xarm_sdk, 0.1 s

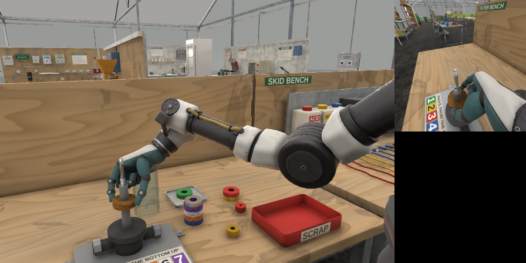R 620 -214 114, -10 60 -80, 99 17 1, 31, tips 15 15 124, 15 77 125, 6 44 64, -10 41 57, -22 41 51. Base. Camera 227 232 413, 41 -88 -24, -91 -41 -1
arm.set_servo_cartesian([619.5, -214.4, 114.3, 179.5, -37.1, 100.1])
arm.set_gripper_position(276)
arm.move_thumb(14.6, 14.7, 124.4)
arm.move_index(15.1, 77.5, 125.2)
arm.move_middle(6.3, 44.1, 63.6)
arm.move_ring(-9.6, 41.5, 56.8)
arm.move_little(-21.7, 41.3, 51.4)
base.move(0.0, 0.0, 0.0)

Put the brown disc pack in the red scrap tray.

arm.set_servo_cartesian([619.9, -214.7, 161.2, 179.7, -37.2, 100.2])
arm.set_gripper_position(141)
arm.move_thumb(15.7, 31.2, 122.0)
arm.move_index(16.5, 63.1, 122.7)
arm.move_middle(6.3, 44.5, 62.9)
arm.move_ring(-9.7, 41.5, 56.6)
arm.move_little(-21.5, 41.6, 50.5)
base.move(0.1, 0.0, 0.0)
